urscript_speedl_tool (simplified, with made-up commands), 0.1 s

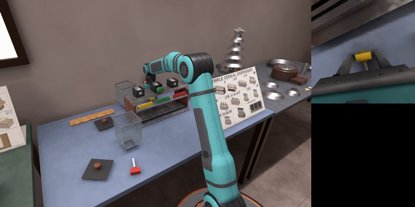R -32 652 1192, 4 99 -9, -93 0 -38, 64. Base. Camera 668, 0 50 86, 100 1 0

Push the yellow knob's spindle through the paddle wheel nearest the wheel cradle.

speedl(in_tool([0.001, 0.006, -0.004, 0.00, 0.00, 0.00]), a=5)
rq_move(200)
set_base([0.000, 0.000, 0.00])
